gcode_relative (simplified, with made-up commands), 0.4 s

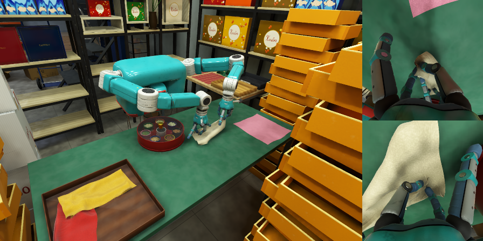R 436 78 14, 1 0 -100, -99 -15 -1, 8, tips 0 -6 124, 93 0 112, 0 16 123, -94 0 111. L 454 252 65, -1 0 -100, 91 42 0, 0, tips 0 0 122, 75 0 122, 0 -13 122, -75 0 122. Base. Camera 1097 -560 648, -68 52 -52, 59 81 4

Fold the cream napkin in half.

T1 G91 G1 X0.0 Y0.0 Z0.0 A0.0 B0.0 C0.0 S0.0
T1 M100 (thumb) 0.0 23.8 -18.4
T1 M100 (index) -9.3 0.0 7.3
T1 M100 (middle) 0.0 -32.4 -26.5
T1 M100 (ring) 8.9 0.0 7.8
